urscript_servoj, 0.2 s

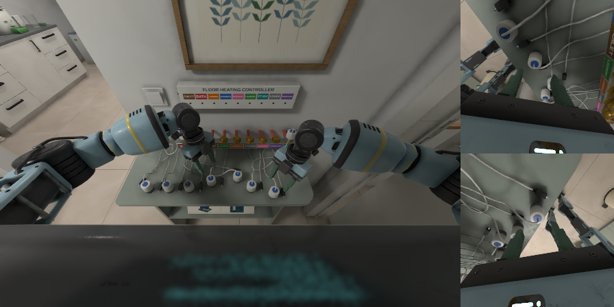R joints 80 47 -85 109 87 -80 -69, 384 -180 105, -16 20 -97, -78 -63 0, 56. L joints 79 28 -77 91 85 -86 -66, 448 90 120, -16 -20 -97, 81 -58 -1, 56. Torso joints 505. Base. Head 0 51. Camera 107 0 604, 63 0 -77, 0 -100 0
servoj([1.3946, 0.8261, -1.4782, 1.9004, 1.5261, -1.3883, -1.2104]) # right
rq_move(125) # right
servoj([1.3787, 0.4949, -1.3490, 1.5862, 1.4813, -1.5093, -1.1471]) # left
rq_move(125) # left
set_torso([0.505])
set_base([0.000, 0.000, 0.0000])
set_head([0.0002, 0.8830])

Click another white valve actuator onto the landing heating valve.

servoj([1.3760, 0.8073, -1.4936, 1.8802, 1.5138, -1.3879, -1.2920]) # right
servoj([1.3588, 0.4591, -1.3773, 1.5597, 1.4780, -1.5202, -1.3560]) # left
set_head([-0.0007, 0.8810])
